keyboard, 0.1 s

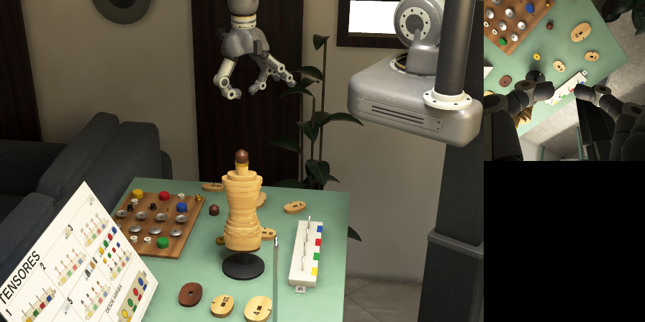R 0 624 1595, 1 100 0, 82 0 57, 25, tips 0 -25 158, 30 124 157, 0 23 160, -30 124 157. Base. Camera 981, -1 45 89, 100 1 0

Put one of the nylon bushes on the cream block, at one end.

> a20 f4 s7 q4
